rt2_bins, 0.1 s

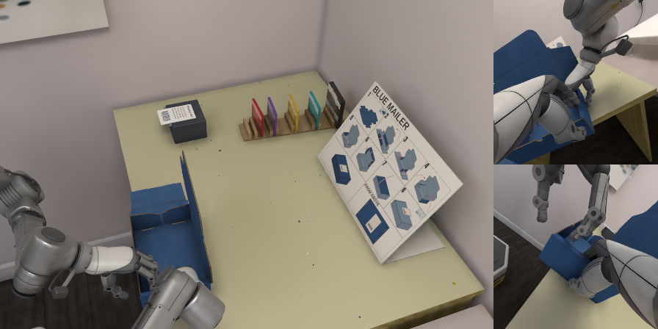R 580 -123 20, -2 17 -98, -6 98 17, 3, tips 17 43 133, 25 64 135, 6 62 133, -11 61 130. L 490 -111 93, 22 -14 -96, -97 -2 -22, 49, tips 13 -18 134, 25 -84 135, 6 -84 135, -11 -85 131. Base. Camera 534 -736 1074, 23 67 -71, 95 -32 1

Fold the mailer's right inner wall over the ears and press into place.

0 128 128 128 128 128 128 255 128 128 128 128 128 128 128 128 128 128 128 128 129 130 126 128 128 125 133 128 128 128 128 128 128 128 128 128 128 128 128 128 128 128
